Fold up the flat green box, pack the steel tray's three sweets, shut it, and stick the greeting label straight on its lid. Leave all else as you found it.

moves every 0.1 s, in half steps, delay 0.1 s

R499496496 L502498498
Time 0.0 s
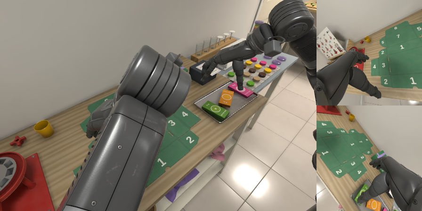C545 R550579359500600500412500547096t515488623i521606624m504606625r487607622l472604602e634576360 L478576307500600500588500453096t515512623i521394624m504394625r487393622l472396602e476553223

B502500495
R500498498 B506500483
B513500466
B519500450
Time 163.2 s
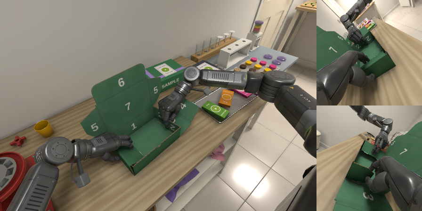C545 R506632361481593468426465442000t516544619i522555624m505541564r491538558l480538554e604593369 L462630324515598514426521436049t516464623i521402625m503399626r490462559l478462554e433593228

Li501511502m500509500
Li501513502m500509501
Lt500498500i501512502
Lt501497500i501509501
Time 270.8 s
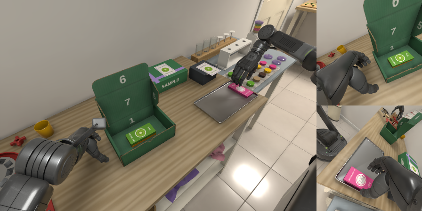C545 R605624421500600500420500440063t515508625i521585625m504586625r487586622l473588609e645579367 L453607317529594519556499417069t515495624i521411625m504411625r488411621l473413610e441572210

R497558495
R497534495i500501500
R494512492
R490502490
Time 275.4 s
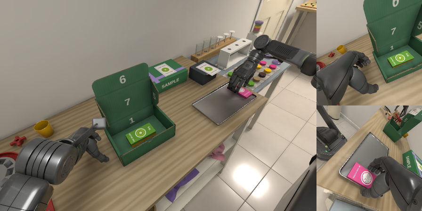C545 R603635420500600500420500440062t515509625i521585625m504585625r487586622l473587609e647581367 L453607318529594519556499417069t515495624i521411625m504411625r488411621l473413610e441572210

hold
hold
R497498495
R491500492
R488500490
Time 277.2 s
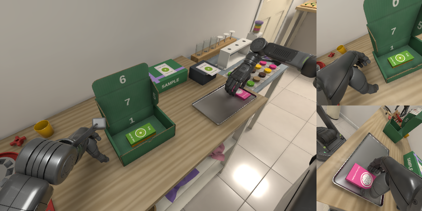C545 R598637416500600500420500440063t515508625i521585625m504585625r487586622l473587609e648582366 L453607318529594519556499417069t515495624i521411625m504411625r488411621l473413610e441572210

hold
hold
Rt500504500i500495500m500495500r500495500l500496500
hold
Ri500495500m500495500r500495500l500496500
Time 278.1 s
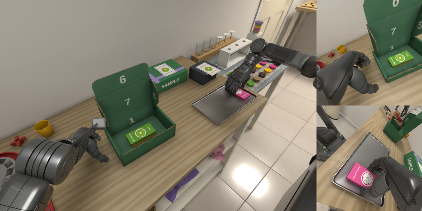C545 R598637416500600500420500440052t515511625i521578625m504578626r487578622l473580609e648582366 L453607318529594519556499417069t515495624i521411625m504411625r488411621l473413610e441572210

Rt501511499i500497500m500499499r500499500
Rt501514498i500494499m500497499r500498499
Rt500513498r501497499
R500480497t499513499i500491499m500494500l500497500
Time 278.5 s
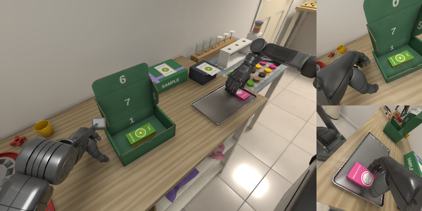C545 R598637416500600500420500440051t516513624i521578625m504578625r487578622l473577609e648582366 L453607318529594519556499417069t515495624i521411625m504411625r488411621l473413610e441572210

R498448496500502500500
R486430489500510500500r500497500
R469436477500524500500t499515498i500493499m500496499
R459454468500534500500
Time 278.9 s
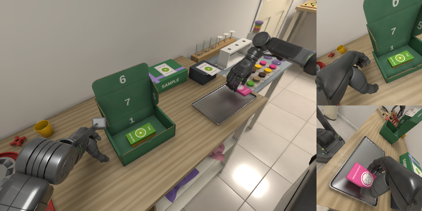C545 R596628415500600499417500444050t516511625i521577625m504577626r488577622l473574609e649580365 L453607318529594519556499417069t515495624i521411625m504411625r488411621l473413610e441572210

R454470465500540500500
R452480463500540500500
R451482465500540500500
R453480466502540501500
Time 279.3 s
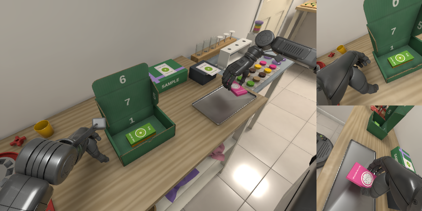C545 R588623409500600500406500465050t515512624i521577625m504577625r487577622l473574609e656579361 L453607317529594519556499417069t515495624i521411625m504411625r488411621l473413610e441572210

R453480466502540501500
R452482463500540500500
R452484463499540502500
R451482465499540502500
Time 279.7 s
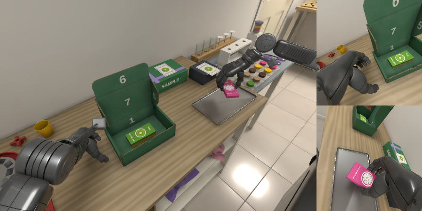C545 R577619402501600500400501496050t515512624i521577625m504577625r487577622l473574609e660579358 L453607317529594519556499417069t515495624i521411625m504411625r488411621l473413610e441572210

R453482466500540500500
R450482464500540500500
R448482462502540501500
R443482459500540503500e482486516
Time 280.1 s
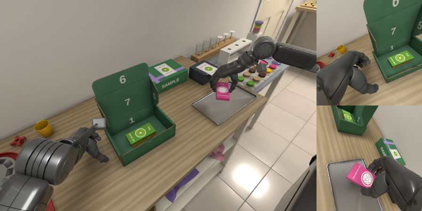C545 R567616395500600500403500524050t515512624i521577625m504577625r487577622l473574609e660579358 L453607317529594519556499417069t515495624i521411625m504411625r488411621l473413610e441572210

R439484455499540502500e470480524
R431484448500540500500
R421486442500538500500
R413488436500534500500
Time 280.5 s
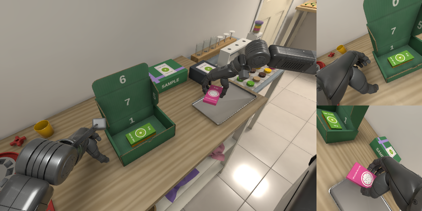C545 R556614387500600500411500546050t515512624i521577625m504577625r487577622l473574609e654576362 L453607317529594519556499417069t515495624i521411625m504411625r488411621l473413610e441572210

R410492433497528500500
R408494432499522502500e393468542
R410496433500518500500
R411496432500518500500
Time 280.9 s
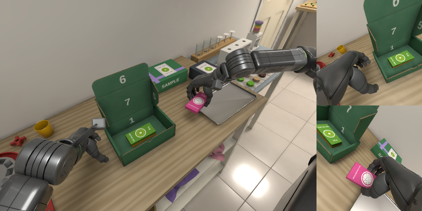C545 R535612373500600500423500564050t515512624i521577625m504577625r487577622l473574609e635570371 L453607317529594519556499417069t515495624i521411625m504411625r488411621l473413610e441572210

R411496432499518502500
R411496432499518502500e367470504
R411496432500518500500
R410494433502518501500
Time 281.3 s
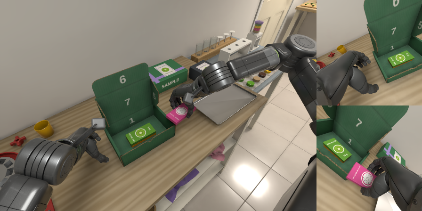C545 R517612359500600500432500573050t515512624i521577625m504577625r487577622l473574609e610565375 L453607317529594519556499417069t515495624i521411625m504411625r488411621l473413610e441572210

R410496433500516500500
R406498444500514500500e374486464
R402502461500512500500e388492460
R400508490500510503500e405504461
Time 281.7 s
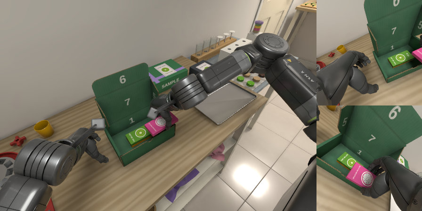C545 R497612347501600500441500581050t515512624i521577625m504577625r487577622l473574609e582561370 L452607317529594519556499417069t515495624i521411625m504411625r488411621l473413610e441572210

R399514518
R423512530
R463506519
R494498508
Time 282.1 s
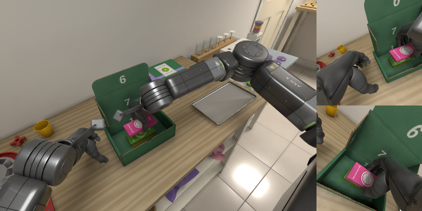C545 R480614349500600500444500583050t515512624i521577625m504577625r487577622l473574609e566563363 L452607317529594519556499417069t515495624i521411625m504411625r488411621l473413610e441572210

hold
hold
hold
hold
R504498501
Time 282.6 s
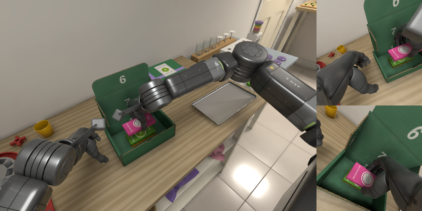C545 R479614350499600500443500582050t515512624i521577625m504577625r487577622l473574609e566563363 L453607317529594519556500417069t515495624i521411625m504411625r488411621l473413610e441572210

R506498502
hold
R504498501
hold
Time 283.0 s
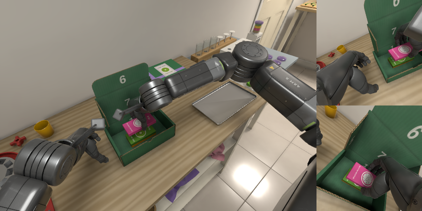C545 R479615350499600500443500582050t515512624i521577625m504577625r487577622l473574609e566563363 L452607317529594519556499417069t515495624i521411625m504411625r488411621l473413610e441572210

hold
R498542506
R495580512
R497584510e489542501
R499546504500500500500
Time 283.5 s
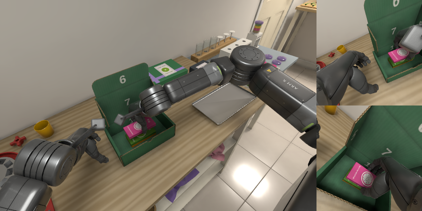C545 R478623351500600500443500582050t515512624i521577625m504577625r487577622l473574609e565568364 L452607317529594519556499417069t515495624i521411625m504411625r488411621l473413610e441572210

R503518500
R504504498
hold
hold
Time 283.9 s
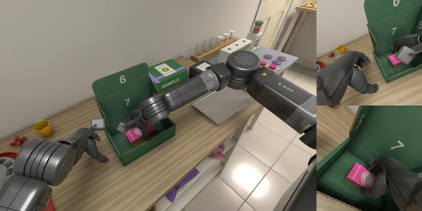C545 R478630352500600500443500582050t515512624i521577625m504577625r487577622l473574609e565571364 L452607317529594519556499417069t515495624i521411625m504411625r488411621l473413610e441572210

Rt500511499i499495499
Rt500504500i500498500m500499500r500499500
Rt500499500i500501500m500501500r500501500l500501500
Rt500499500m500502500r500502500l500502500
Rt500499500i500502500m500502500r500502500l500503500
Rt500498500i500503500m500503500r500503500l500503500
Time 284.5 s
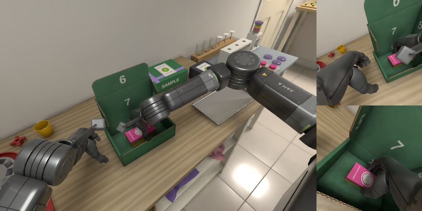C545 R478630352500600500443500582054t516510624i521578625m504578625r487578622l473575609e565571364 L452607317529594519556499417069t515495624i521411625m504411625r488411621l473413610e441572210

Rt500495500i500506500m500506500r500507500l500507500
R503498500t500497500r500507500l500509500
Rt499500500
hold
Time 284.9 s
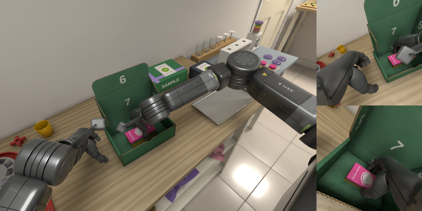C545 R478630352500600500443500582063t516506625i521584625m504584625r487584622l473582610e565571364 L452607317529594519556499417069t515495624i521411625m504411625r488411621l473413610e441572210

R503492500l500503500
R504462498t500501500
R507428495502500501500
R518418476506500505500
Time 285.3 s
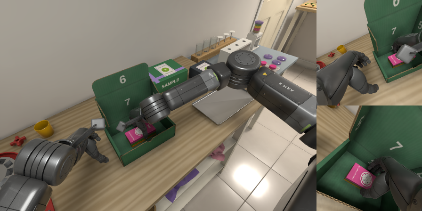C545 R478627352500600500443500582062t515508625i521585625m504585625r487586622l472588609e565570364 L452607317529594519556499417069t515495624i521411625m504411625r488411621l473413610e441572210

R533430454512500507500e509452495
R545442439515500510500e505454491
R547454437515500510500e502458488
R533474457511500506500e501476493
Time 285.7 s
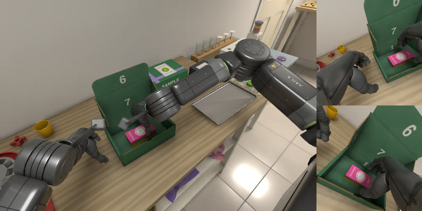C545 R483613344495600507444491582062t515508625i521585625m504585625r487586622l473588610e567561363 L452607317529594519556499417069t515495624i521411625m504411625r488411621l473413610e441572210

hold
hold
R502500501
hold
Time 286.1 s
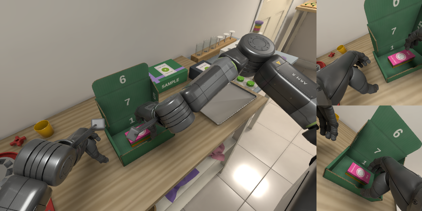C545 R487610339492599512444486582062t515508625i521585625m504585625r487586622l473588610e567558362 L452607317529594519556499417069t515495624i521411625m504411625r488411621l473413610e441572210

hold
hold
R503496497
hold
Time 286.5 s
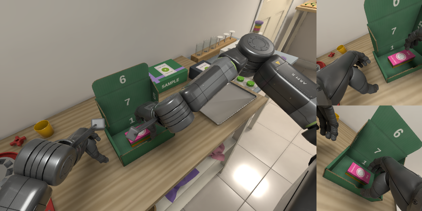C545 R487610339492599512444486582062t515508625i521585625m504585625r487586622l473588610e567557362 L452607317529594519556499417069t515495624i521411625m504411625r488411621l473413610e441572210

hold
hold
R542494524505498504500t500505500i500494500m500494500r500495500l500496500 Lt500494500i500506500m500505500r500505500l499501499
R579492549508496506500t500511500i500489500m500489500r500489500l500490500 Ll499501499
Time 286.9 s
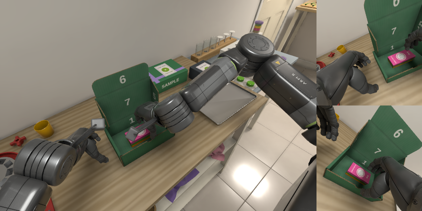C545 R487609339492599512444486581062t515508625i521585625m504585625r487586622l473588610e567557362 L452607317529594519556499417068t515495624i521412625m504412625r488411621l473413610e441572210

R603490567511494509500t500511500i500488500m500488500r500488500l500490499 Lm500505500r500505500l499500499
R603490564509494508500t500511500i500488500m500488500r500488500l500491499e621504542 L510492503500500503500t500496500m500501500l499499498
R600490561509494508500t500510500i500495500m500495500l500490500e627502532 L525478510507500514500t501491500i500504500m500502500
R595490560509494508500t500509500i500495500m500494500r500494500l500495500e631510523 L545460521514500527500t500500501i500501500m500501500l501502499
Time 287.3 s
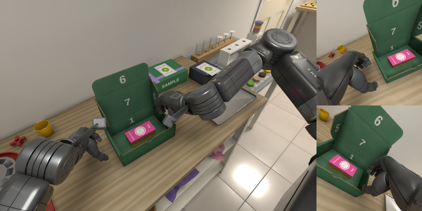C545 R506608352486597518442477578034t515521625i521570625m504570626r487572622l473575609e587558371 L453607318528594519556500417056t515488624i521417625m504417625r488417621l473417610e441572210

R596494566512494507500t500504500i500496500m500496500r500496500l500495500e636522514 L557450529516500534500l500498499
R595498570514496509500t500502499i500498499m500498499l500497500e644528505 L561446532516500537500t500504500
R592504574514498511500t501510498i500494499m500497499e646538493 L561450532516498537500i500499500
R588508575515498513500t500503499i500499500m500499500e643548481 L560452531516498534500
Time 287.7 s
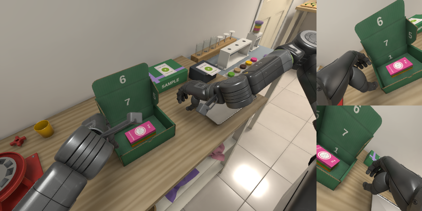C545 R525607366479594526441467573024t515528624i521566625m504566625r487567622l473568609e615562374 L463597324505595530553523418055t515488624i521418625m504418625r488417621l473415609e441567216

R583508576517500514500t500507499i500496500m500497500 L557450531517500532500
R580512579519500515500t499496501i500502501m500500501 L554450535517500532500
R580512579520500517500m500501500 L549444541520502532500
R582512580520500517500 L545440550524504530500
